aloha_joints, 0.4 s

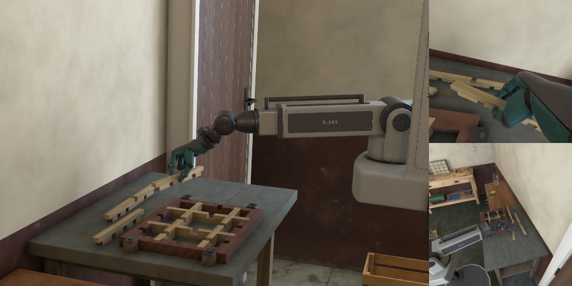R joints -19 86 41 -5 -43 43, 672 235 81, 10 39 -92, 97 -24 1, 13, tips 15 33 122, 24 61 122, 6 61 123, -8 28 68, -16 30 58. Torso joints 656. Base. Camera -90 1948 614, 34 -91 -22, -93 -36 3
[-0.331, 1.499, 0.041, -0.081, -0.748, 0.745, 0.14, 0.015, 0.033, 0.122, 0.024, 0.061, 0.122, 0.006, 0.061, 0.123, -0.008, 0.028, 0.068, -0.016, 0.030, 0.058, 0.656, 0.000, 0.000, 0.000]

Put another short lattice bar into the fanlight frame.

[-0.583, 1.502, 0.050, -0.532, -0.937, 1.464, 0.00, 0.017, 0.049, 0.115, 0.023, 0.053, 0.121, 0.006, 0.052, 0.119, -0.008, 0.028, 0.064, -0.016, 0.031, 0.057, 0.656, 0.000, 0.000, 0.000]
